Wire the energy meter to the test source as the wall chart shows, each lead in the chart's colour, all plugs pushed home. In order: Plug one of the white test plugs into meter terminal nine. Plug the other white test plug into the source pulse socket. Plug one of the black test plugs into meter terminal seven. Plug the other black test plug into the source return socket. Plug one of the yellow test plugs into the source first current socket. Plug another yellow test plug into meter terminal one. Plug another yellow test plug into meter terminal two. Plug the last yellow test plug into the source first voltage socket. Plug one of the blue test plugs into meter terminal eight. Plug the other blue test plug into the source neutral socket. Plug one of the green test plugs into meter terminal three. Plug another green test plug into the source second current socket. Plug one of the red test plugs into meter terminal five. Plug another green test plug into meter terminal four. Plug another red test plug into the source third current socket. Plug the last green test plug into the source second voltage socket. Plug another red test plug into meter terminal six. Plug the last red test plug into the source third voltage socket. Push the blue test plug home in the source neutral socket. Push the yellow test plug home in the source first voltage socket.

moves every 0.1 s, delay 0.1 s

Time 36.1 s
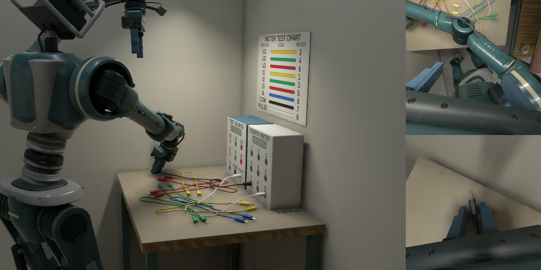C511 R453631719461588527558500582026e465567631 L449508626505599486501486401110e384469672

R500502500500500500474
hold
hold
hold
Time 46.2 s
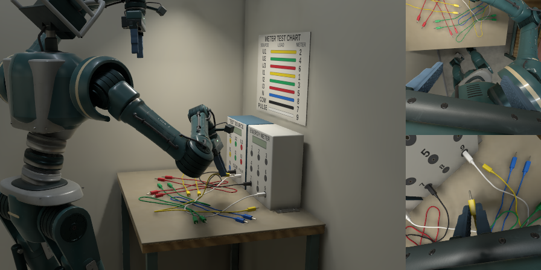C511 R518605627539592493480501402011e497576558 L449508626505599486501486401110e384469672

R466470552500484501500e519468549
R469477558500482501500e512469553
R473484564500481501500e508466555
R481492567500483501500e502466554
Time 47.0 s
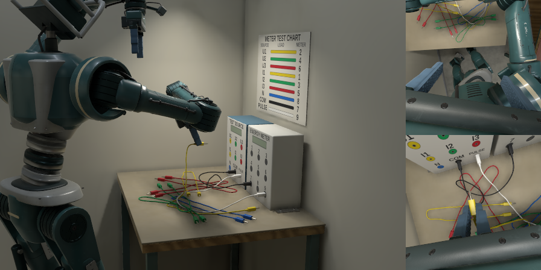C511 R499591677539592508523499403011e502553602 L449508626505599486501486401110e384470672

R534529549e476505533
R537529534e480505525
R535527522
R527518512
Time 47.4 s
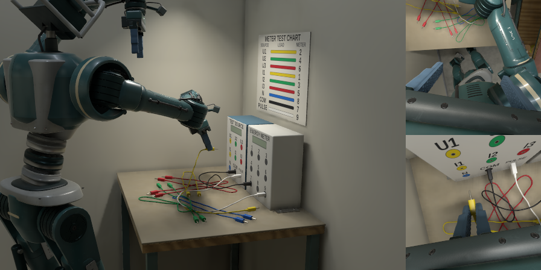C511 R511602698538592509526499403011e492553617 L449508626505599486501486401110e384469672

R517512505501500500500
R509506502
hold
R501501500
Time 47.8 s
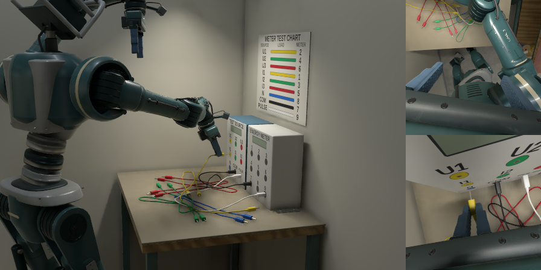C511 R520607701538592510526500403011e489554621 L449508626505599486501486401110e384469672

hold
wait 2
R502499501500499500500
R504499502
R506499502
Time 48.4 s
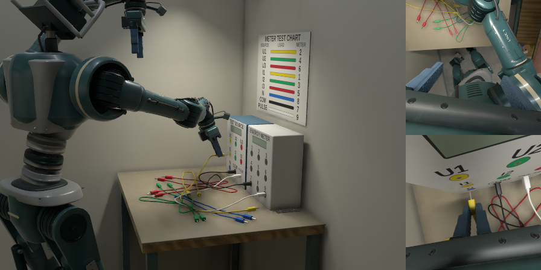C511 R520607701538592511526500404011e489554621 L449508626505599486501486401110e384469672

R508499502
R510500503
R511500503500500499500
R513501503
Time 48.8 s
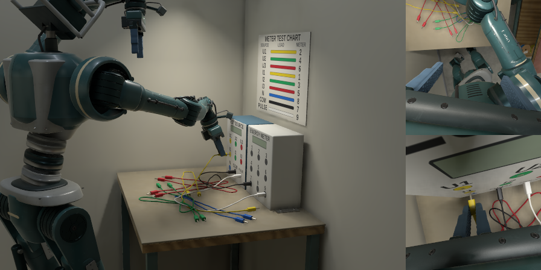C511 R523607702538592511527500404011e488552622 L449508626505599486501486401110e384469672

R515501504
R514501504
R514501503
R513501503
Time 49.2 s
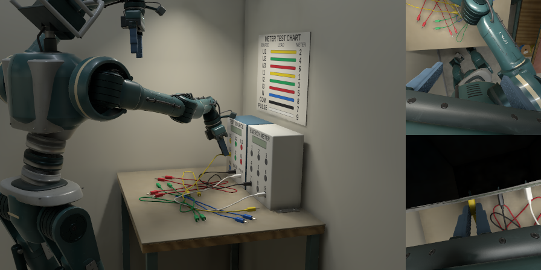C511 R526607703538592510527500404011e485551626 L448508626505599486501486401110e384469672

R512501503502500498500
R506501501
R499501499
R498501499
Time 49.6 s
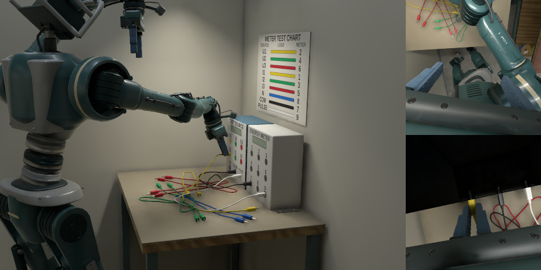C511 R526607703537592510527500404011e485551626 L448508626505599486501486401110e384470672

hold
hold
hold
R498500499499500500515
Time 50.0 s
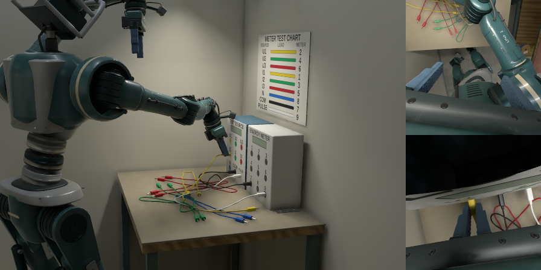C511 R526607703539591511527501404011e487552624 L449508626505599486501486401110e384469672

hold
hold
hold
R500499500
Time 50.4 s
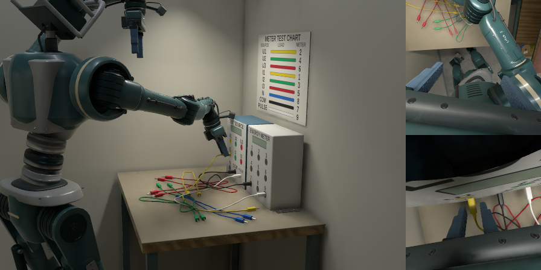C511 R526607703539591511527500404026e487552624 L449508626505599486501486401110e384469672

R496495498
R492489493
R490483480
R489480465
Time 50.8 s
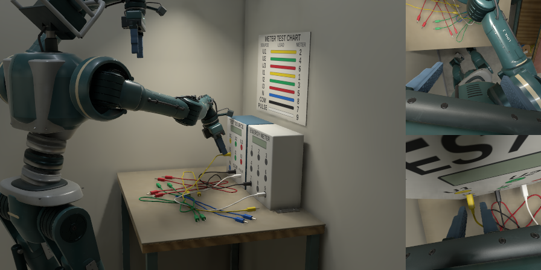C511 R523604701539591511527500404026e489552621 L449508626505599486501486401110e384469672

R493483450500499501500e534503448
R499488439500497501500e534501437
R505494434500496500500
R509499432499496500500
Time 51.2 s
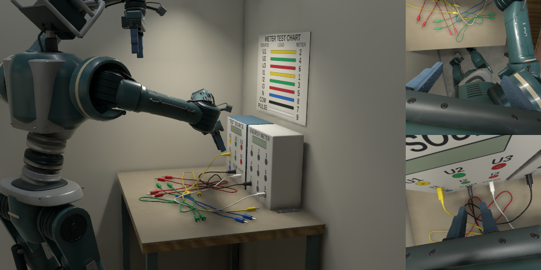C511 R521597679539591513530500405026e502553600 L449508626505599486501486401110e384469672

R511503433499496501500
R512506434499496501500
R514509434500495500500
R515511435500495500500
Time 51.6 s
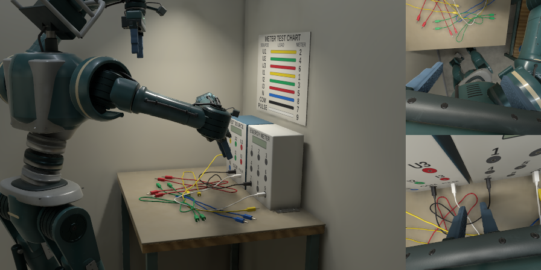C511 R525598654538591514535500406026e509553570 L449508626505599486501486401110e384470672

R516514436499496501500
R517517438499496501500
R517521441500496500500
R516525444500497500500
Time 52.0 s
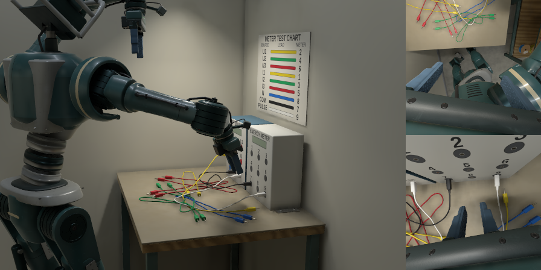C511 R533606623536592517542500409026e505546542 L449508626505599486501486401110e384470672

R512527456500498500500
R509527469
R506523482
R503516492
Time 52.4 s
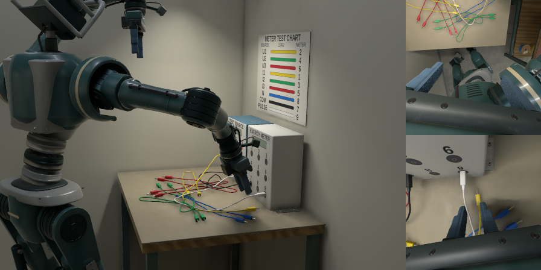C511 R538617606536592518544500410026e500538529 L449508626505599486501486401110e384470672

R500508498
R499503500
hold
hold
R502506501500501500500
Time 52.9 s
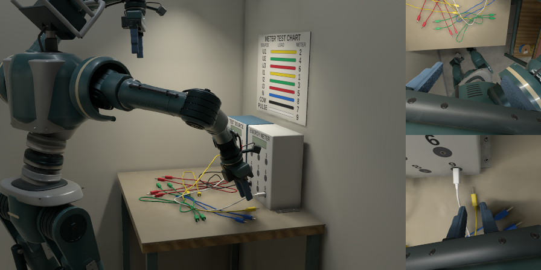C511 R538620605536592518544500410026e500539529 L449508626505599486501486401110e384469672

R504512501500502500500
R505518501500504500500
R505519501500505500500
R505517501500504500500
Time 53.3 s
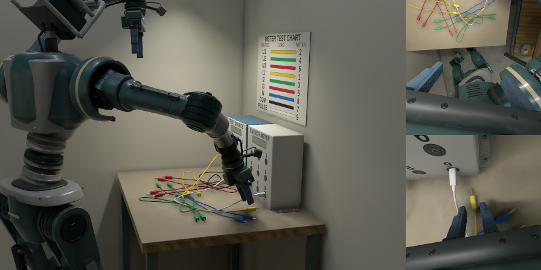C511 R540625605536592517541500409026e501542531 L449508626505599486501486401110e384469672

R504514501500503500500
R502508501
R501504501500501500500
Re502498503
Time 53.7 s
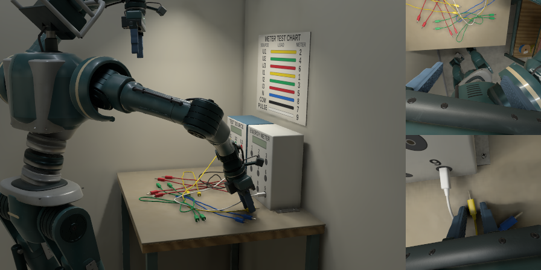C511 R541631606537592515537500407026e501545533 L449508626505599486501486401110e384469672

hold
hold
R500501499500500500474
hold
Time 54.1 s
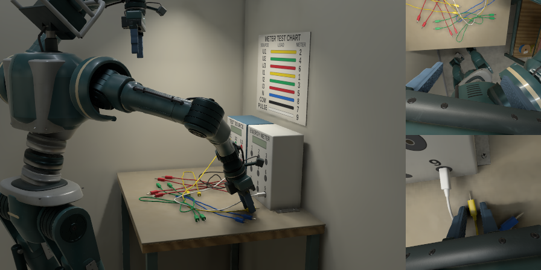C511 R541631606537592515537500407026e502545534 L449508626505599486501486401110e384469672

hold
hold
hold
hold
